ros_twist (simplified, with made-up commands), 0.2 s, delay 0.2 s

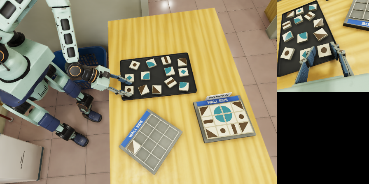R 491 181 35, 64 30 -70, 42 -91 0, 55. Base. Camera 794 -154 880, -26 36 -90, 90 43 -9

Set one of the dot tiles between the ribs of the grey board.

twist: {linear: {x: 0.000, y: 0.000, z: 0.000}, angular: {x: 0.00, y: 0.00, z: 0.00}}
gripper: {position: 0.036}
cmd_vel: {linear: {x: 0.000, y: 0.000}, angular: {z: 0.00}}
